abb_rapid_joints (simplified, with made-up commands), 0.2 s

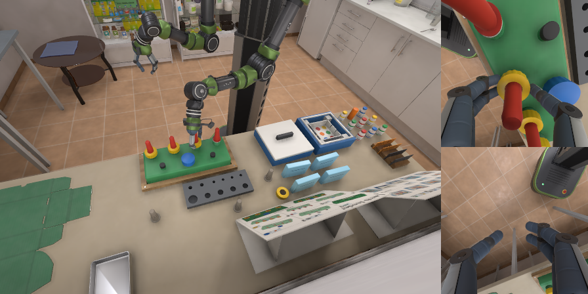R joints 20 -7 128 -29 -92 -141, 397 -391 212, 0 0 -100, -37 93 0, 37, tips 0 -28 146, 12 27 147, -12 26 147. L joints -24 18 80 -29 -70 -132, 597 46 101, -1 0 -100, 93 36 -1, 44, tips 0 30 145, 12 -30 146, -12 -30 147. Torso joints 773. Base. Camera 1076 426 814, -56 -29 -78, -51 86 4
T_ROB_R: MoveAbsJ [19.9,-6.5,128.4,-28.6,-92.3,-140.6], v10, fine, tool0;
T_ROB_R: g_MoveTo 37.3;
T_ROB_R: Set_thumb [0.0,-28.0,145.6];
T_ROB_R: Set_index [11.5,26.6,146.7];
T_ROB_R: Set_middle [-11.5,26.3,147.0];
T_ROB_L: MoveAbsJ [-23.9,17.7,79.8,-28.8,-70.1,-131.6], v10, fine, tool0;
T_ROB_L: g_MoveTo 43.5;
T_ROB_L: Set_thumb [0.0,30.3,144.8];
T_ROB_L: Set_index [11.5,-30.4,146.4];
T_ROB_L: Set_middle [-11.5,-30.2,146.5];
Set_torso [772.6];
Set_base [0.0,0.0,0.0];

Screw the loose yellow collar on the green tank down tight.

T_ROB_R: g_MoveTo 37.6;
T_ROB_R: Set_thumb [0.0,-28.9,145.6];
T_ROB_R: Set_index [11.5,27.1,146.8];
T_ROB_R: Set_middle [-11.5,26.2,147.0];
T_ROB_L: MoveAbsJ [-20.3,14.6,84.2,-9.7,-59.8,-164.6], v400, fine, tool0;
T_ROB_L: g_MoveTo 28.9;
T_ROB_L: Set_thumb [0.0,22.8,143.3];
T_ROB_L: Set_index [11.5,-24.3,145.4];
T_ROB_L: Set_middle [-11.5,-24.2,145.5];
Set_base [0.1,-0.1,0.0];
